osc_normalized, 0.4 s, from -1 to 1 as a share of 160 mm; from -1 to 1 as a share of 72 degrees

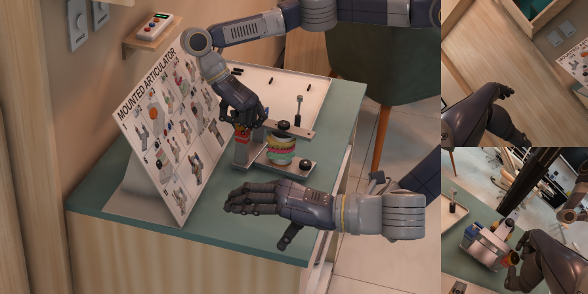R 541 -154 120, 0 0 -100, -92 38 0, 20, tips 16 22 107, 17 72 108, 6 43 74, -10 40 66, -22 39 60. L 532 386 278, 65 -17 -74, -72 19 -67, 96, tips 15 12 123, 21 -106 124, 4 -106 125, -13 -107 122, -28 -104 102. Base. Camera 618 1324 1054, -2 -83 -56, -100 0 3

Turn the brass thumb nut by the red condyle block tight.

[0.002, 0.000, -0.002, 0.000, -0.002, -0.003, 0.73, 0.009, 0.030, -0.002, 0.000, -0.027, 0.000, 0.000, 0.000, 0.000, 0.000, 0.000, 0.000, 0.000, 0.000, 0.000, 0.000, 0.000, 0.000, 0.000, 0.000, 0.000, -1.00, 0.000, 0.000, 0.000, 0.000, 0.000, 0.000, 0.000, 0.000, 0.000, 0.000, 0.000, 0.000, 0.000, 0.000, 0.000, 0.000, 0.000, 0.000]
